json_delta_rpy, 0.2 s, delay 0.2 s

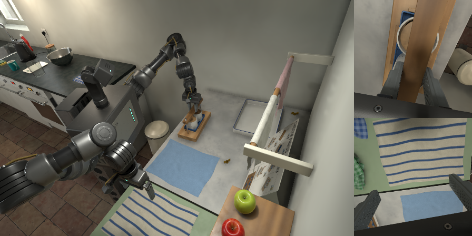R 360 -331 331, 0 0 -100, -98 18 0, 110. L 390 351 151, 0 0 -100, -98 19 0, 31. Base. Camera 710 -655 1026, -30 69 -66, 95 28 -14

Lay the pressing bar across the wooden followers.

{"left": {"rotation": {"roll": 0.0, "pitch": 0.0, "yaw": -0.2}, "grip": 0.45}}
